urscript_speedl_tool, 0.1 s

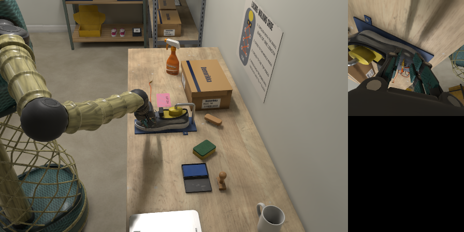R -82 941 1110, 17 87 46, -96 25 -12, 31. Base. Camera 1032, 2 63 77, 100 -4 0

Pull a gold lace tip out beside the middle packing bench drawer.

speedl(in_tool([0.003, -0.012, 0.042, 0.00, 0.00, 0.00]), a=5)
rq_move(217)
set_base([0.000, 0.000, 0.00])
